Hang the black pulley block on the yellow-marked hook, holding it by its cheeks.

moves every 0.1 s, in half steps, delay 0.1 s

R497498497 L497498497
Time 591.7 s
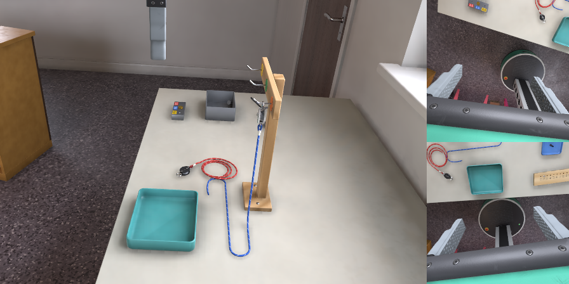C531 R478551395500600500511500401110e452508307 L447529513500600500512500401110e357475541

R497504503500506500500
R498516509502514501500
R498530521504524501500
R498542532505536503500
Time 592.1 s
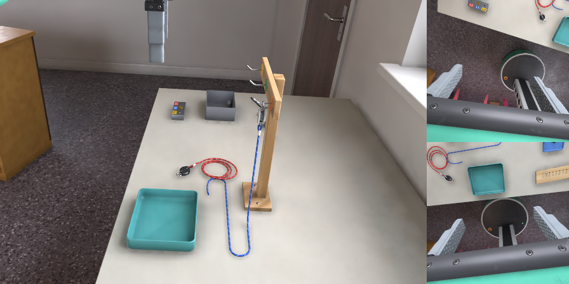C531 R478553397500600501504501400110e452509308 L447529513500600500512500401110e357475541

R498550540505542503500
R499554542507546502500
R499556542507546502500
R499554542507546502492
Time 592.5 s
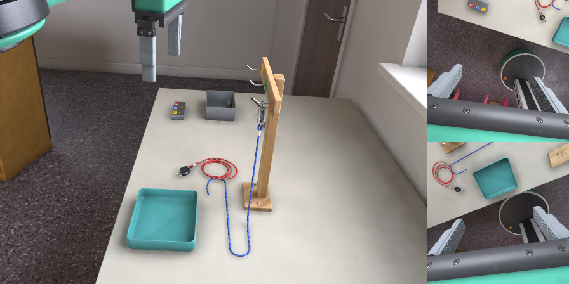C531 R478565407498600506469505405110e455515314 L447529513500600500512500401110e357475540

R499554542507546502500
R499554544507546502493
R501554541507546502500
R501554541507546502494
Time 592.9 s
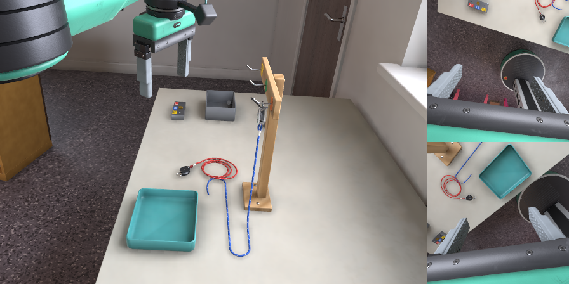C531 R478576415499600510443507418096e456520319 L447529513500600500512500401110e357475540

R499556542507546502500
R501554541507546502495
R501554541507546502500
R501554541507546502494e503528534
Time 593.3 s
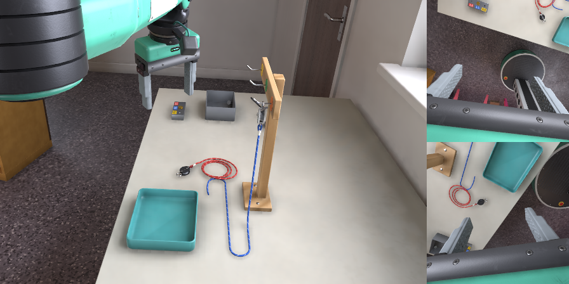C531 R479587425500599514419509442085e457526326 L447529513500600500512500401110e357475540

R500556539507546502500e502528539
R500554539507546502494
R502556539507546502500
R502556539507546502495
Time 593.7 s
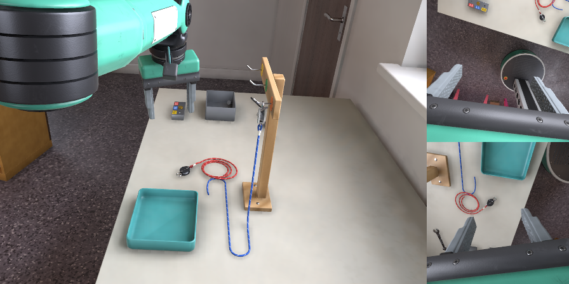C531 R479600433503598518404508473073e458532333 L447529513500600500512500401110e357475541

R502556539507546502500
R502556539507546502494
R502556537507546502500
R504556536507546502494
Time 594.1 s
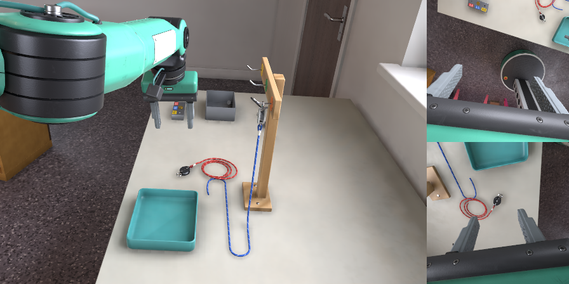C531 R480613443508598521401506511062e457542343 L447529513500600500512500401110e357475541

R505556534507546502500
R503558534505546503500
R503558534507546502500
R505558532507546502500
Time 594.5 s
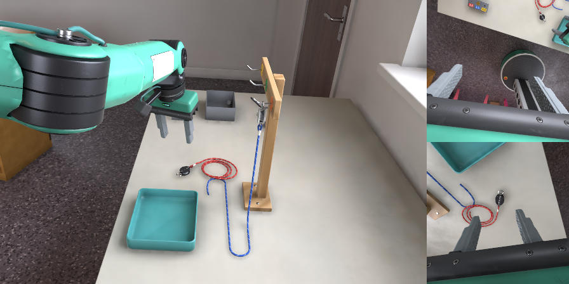C531 R481624450512597521408503539056e455548349 L447529513500600500512500401110e357475540

R505560528504538501500
R505558526502524501500
R505550519502510499500
R503538512
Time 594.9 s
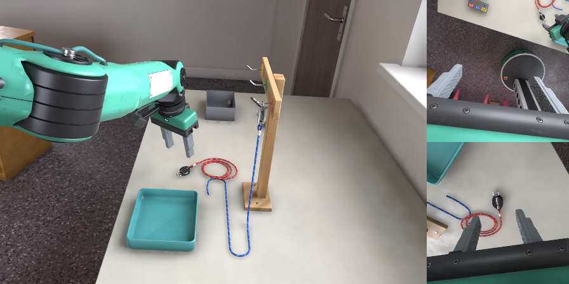C531 R483637456515597520420500560056e451556358 L447529513500600500512500401110e357475540

R502522506
hold
hold
hold
hold
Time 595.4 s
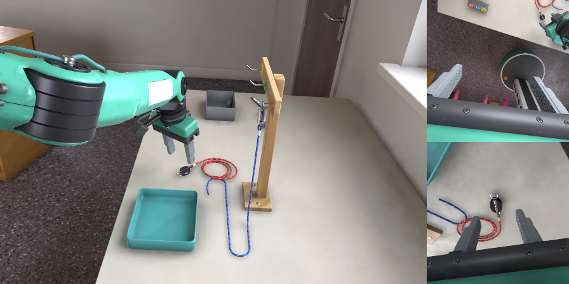C531 R483642458515597521420500560056e449560362 L447529513500600500512500401110e357475540

hold
R497496495
hold
R497496497
hold
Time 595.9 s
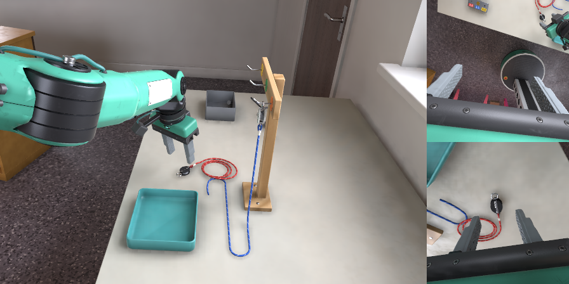C531 R483641457515597521420500560056e449559361 L447529513500600500512500401110e357475540

hold
R504516501500502500496
R509536504500502500492
R508548508
R508548508
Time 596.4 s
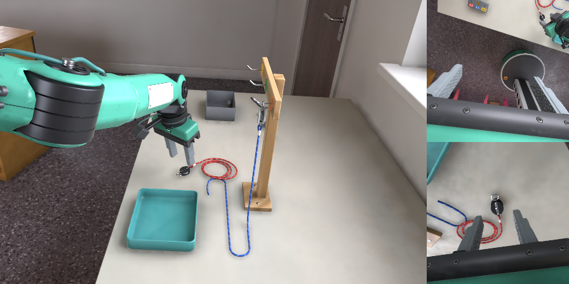C531 R484645458515597520420500560048e448562363 L447529513500600500512500401110e357475540

R506538507
R502526501
R500512500
hold
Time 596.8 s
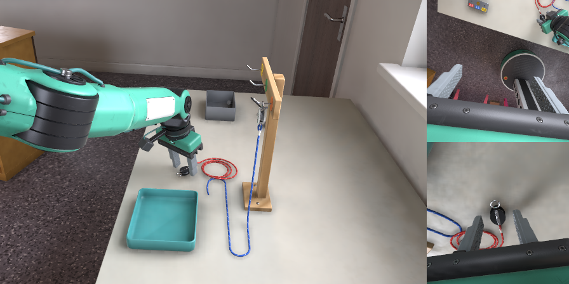C531 R486654460515597520420500560048e444567368 L447529513500600500512500401110e357475540

hold
R498496499502502499460
R498496499502502499460
R499496498500500500460
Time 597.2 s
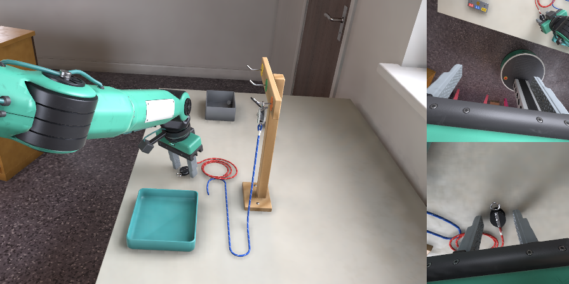C531 R486654460516597521421500561031e444567368 L447529513500600500512500401110e357475540

R499498496500500500477
hold
R497498497
hold
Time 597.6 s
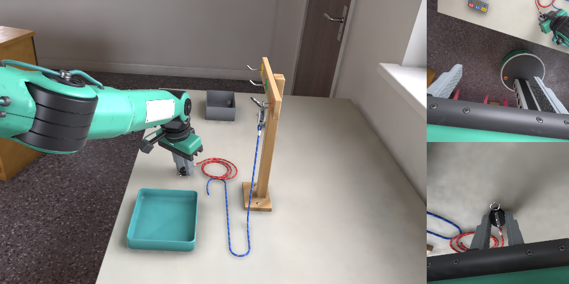C531 R486654460516597521421500561023e444567368 L447529513500600500512500401110e357475540

hold
R498476499499498498500
R499456498497494497500
R501448496488482493500
R500452494477468492500
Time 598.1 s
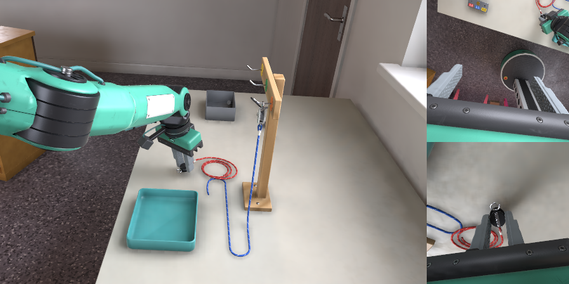C531 R486650460516597520420501560023e445565367 L447529513500600500512500401110e357475540

R500452494472460489500
R503452495472460487500
R503452495471460485500
R504452493472460487500
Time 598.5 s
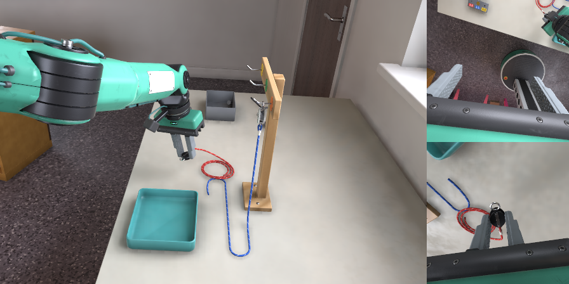C531 R487641459521598508408517536023e446556372 L447529513500600500512500401110e357475540

R506450492474460486500
R507450494474460486500
R507452494472460487500
R509452495472462487500
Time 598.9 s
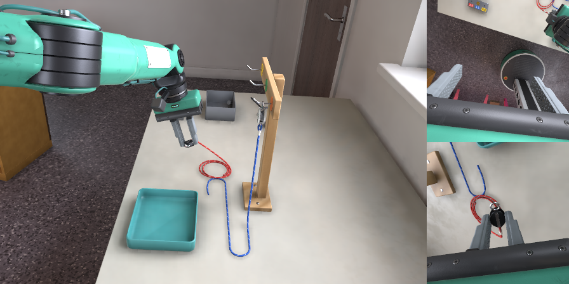C531 R488631458530595496405530503023e446548376 L447529513500600500512500401110e357475540

R512452497473462485500
R512452497474460486500
R512452497472460487500
R515450496472460487500
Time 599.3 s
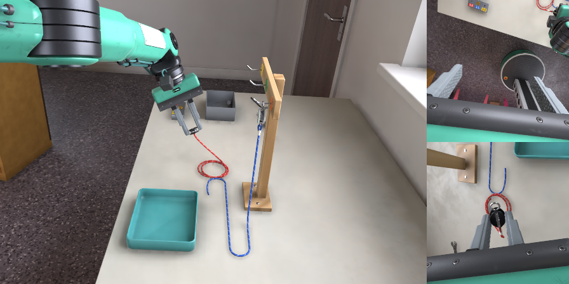C531 R491620458544589487414537465023e446538381 L447529513500600500512500401110e357475540

R515452496472460487500
R516452498472460487500e498484507
R518452499473462485500e499488502
R522454498474462486500e499482504
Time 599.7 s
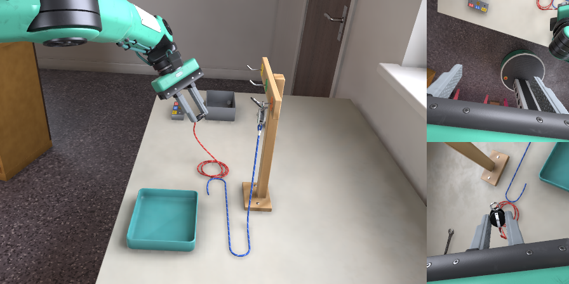C531 R495611458556581484432534435023e445533381 L447529513500600500512500401110e357475540

R525454500474460486500e501486498 Le508500498
R525456500472460487500e505492495
R525456500474460486500
R527456501473460485500
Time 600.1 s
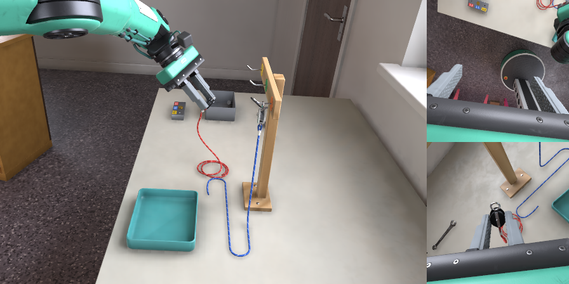C531 R500603458567573486454526415023e446530380 L447529513500600500512500401110e357475540

R527458501473460485500e505486488
R529460500474462486500e507494481
R529464500474464488500e506492484
R527466499477468490500e502480493
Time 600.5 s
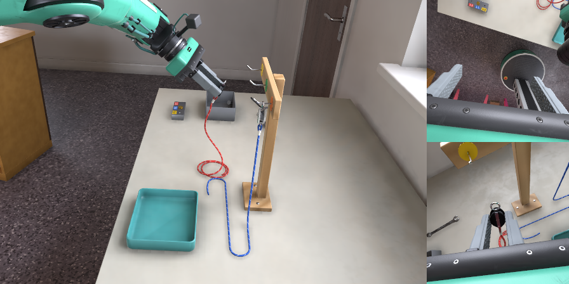C531 R507594459578563495486509401023e448524376 L447529513500600500512500401110e357475540

R523472500485478492500
R518476499495490495500
R512484499
R503492497500498500500
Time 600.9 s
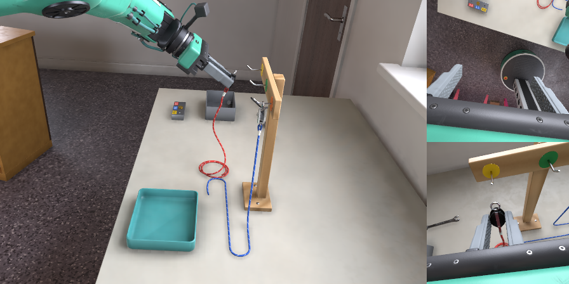C531 R511589460581558500500500400023e448521376 L447529513500600500512500401110e357475540

hold
hold
hold
R503486497498500509500
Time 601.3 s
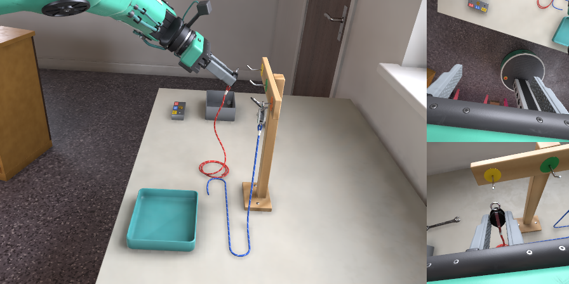C531 R512588460581558500501500400023e448521375 L447529513500600500512500401110e357475540

R509476495498500517500
R515474494499500519500
R515486494501500512500
R515496496502500506500
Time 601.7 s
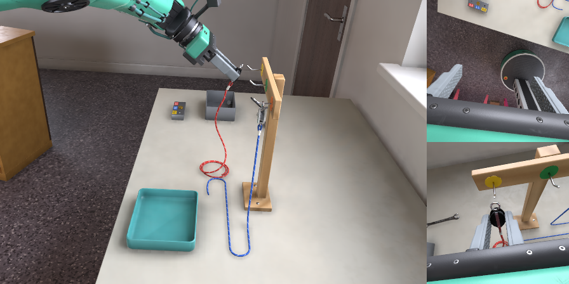C531 R514585459575566500501499400023e449520374 L447529513500600500512500401110e357475540

R516504498500500500500
R515508500499500490500
R516510498501500479500
R518508497500500471500
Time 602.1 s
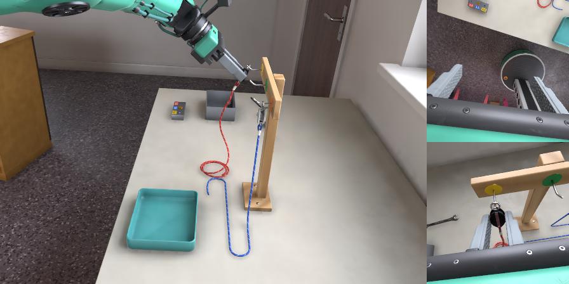C531 R518586459575566499500499400023e448521375 L447529513500600500512500401110e357475540

R520504497500500469500
R516502498500500469500
R514502496500500471500
R505502497499500482500
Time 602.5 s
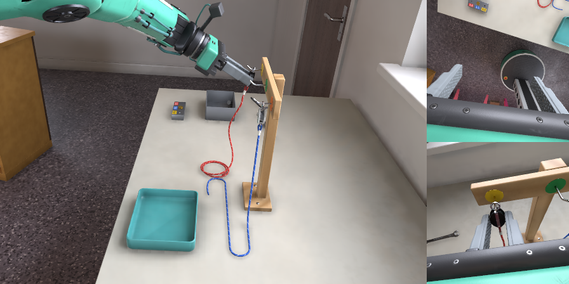C531 R522587459587549500500499400023e447524378 L447529513500600500512500401110e357475540

hold
hold
hold
R499496496
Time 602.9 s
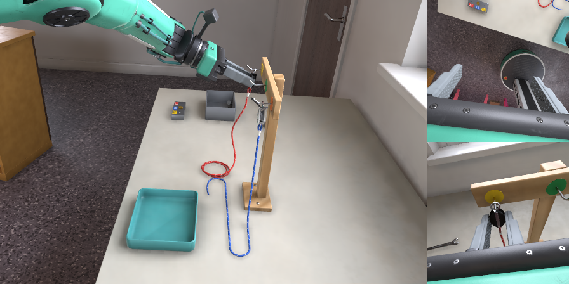C531 R523588459591542499500498400023e446525379 L447529513500600500512500401110e357475540

hold
R499496498500500500527
R498498499
R491496498500500500522
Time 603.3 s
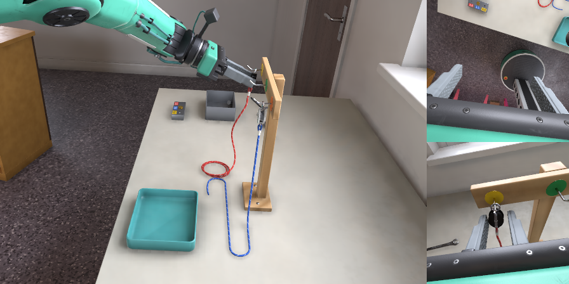C531 R524588459591542499500498400042e446525379 L447529513500600500512500401110e357475540

R479494498
R464490497500500500508
R445486496
R429484497500500500505
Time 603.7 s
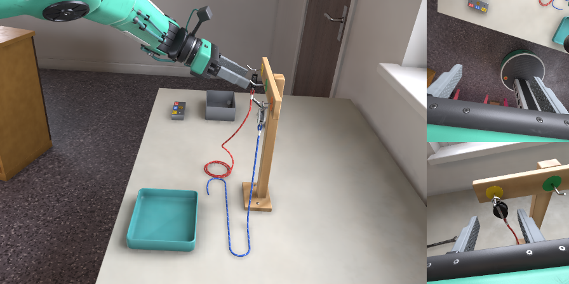C531 R519587459591542499500498400061e447523379 L447529513500600500512500401110e357475540

R415480498
R413480499
R423482498
R443486497
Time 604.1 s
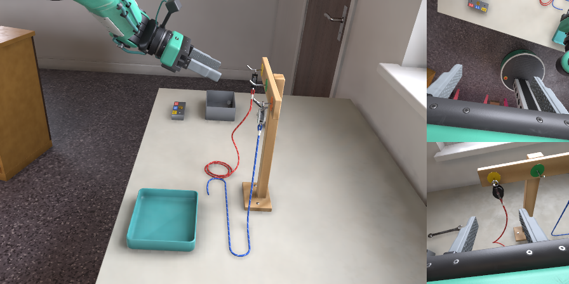C531 R502583459591542500501498400066e446516378 L447529513500600500512500401110e357475540

R472492497
hold
hold
hold
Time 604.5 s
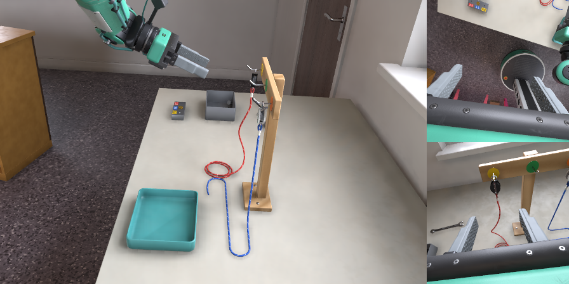C531 R497582459591542499500498400066e446514378 L447529513500600500512500401110e357475540

hold
hold
hold
hold
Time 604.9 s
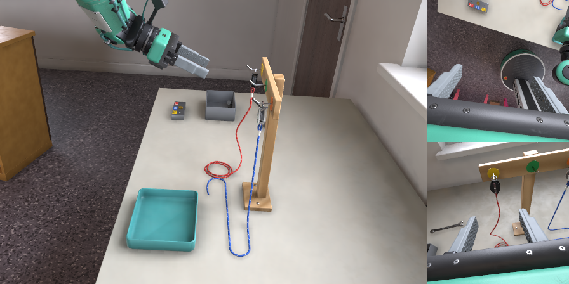C531 R497582459591542499500498400066e446514378 L447529513500600500512500401110e357475540

hold
hold
hold
hold
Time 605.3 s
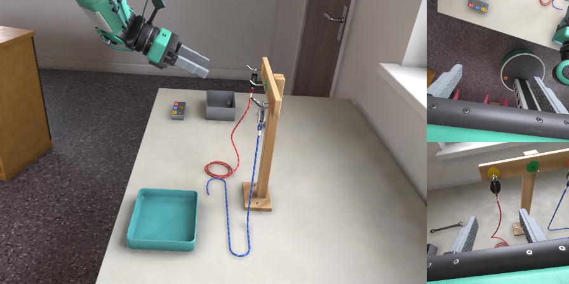C531 R497582459591542499500498400066e446514378 L447529513500600500512500401110e357475540

hold
hold
hold
hold
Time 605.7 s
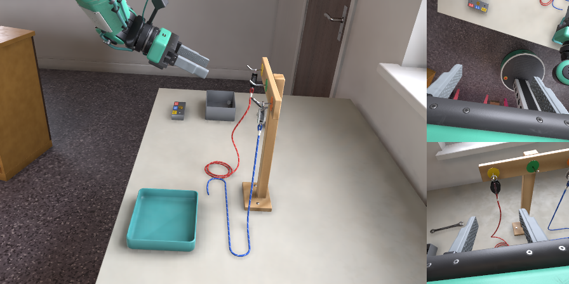C531 R497582459591542499500498400066e446514378 L447529513500600500512500401110e357475540

hold
hold
hold
hold
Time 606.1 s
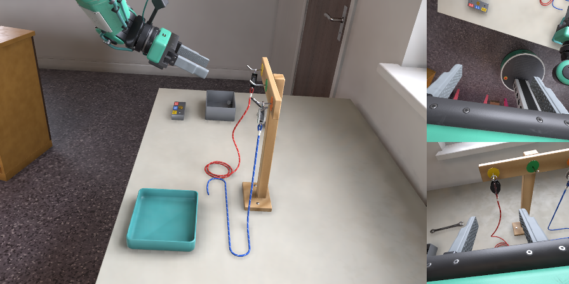C531 R497582459591542499500498400066e446514378 L447529513500600500512500401110e357475540

hold
hold
hold
hold
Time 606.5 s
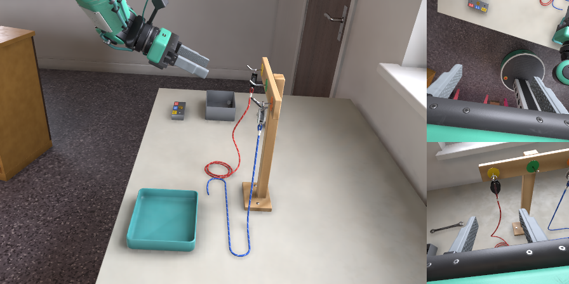C531 R497582459591542499500498400066e446514378 L447529513500600500512500401110e357475540

hold
hold
hold
hold
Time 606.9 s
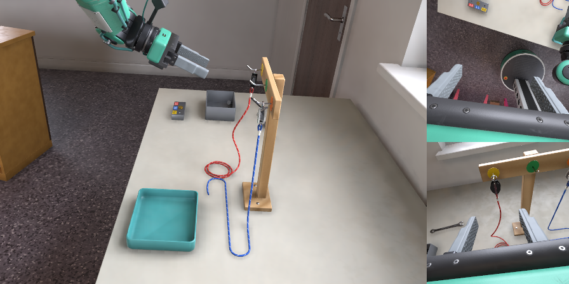C531 R497582459591542499500498400066e446514378 L447529513500600500512500401110e357475540

done
